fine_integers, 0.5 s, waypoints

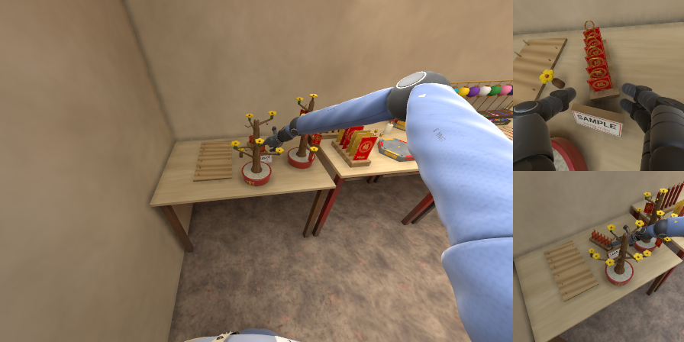R 1095 -3 87, 54 44 -71, 36 -89 -28, 77, tips 0 -51 176, 15 49 178, -15 50 178. Base. Head 3 41. Camera 144 1 720, 75 4 -66, 5 -100 0
109516,-261,8717,-25680,-3513,-9075,7740,0,-5056,17608,1517,4911,17782,-1517,4956,17791,0,0,0,526,7169

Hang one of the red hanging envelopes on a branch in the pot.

110176,80,8519,-25678,-3691,-9124,5818,0,-3856,17607,1517,3711,17782,-1517,3757,17791,6,6,9,524,7169
